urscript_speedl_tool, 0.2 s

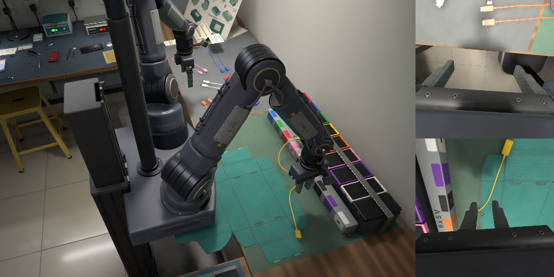R 297 882 644, 0 100 0, -91 0 -41, 26. L -105 834 1210, 0 100 0, 29 0 -96, 110. Base. Camera 998, -1 71 70, 100 2 0

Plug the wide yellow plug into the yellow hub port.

speedl(in_tool([0.170, 0.104, 0.006, 0.01, -0.01, 1.07]), a=5) # right
rq_move(195) # right
speedl(in_tool([0.000, 0.000, 0.000, 0.00, 0.00, 0.00]), a=5) # left
rq_move(0) # left
set_base([0.000, 0.000, 0.00])
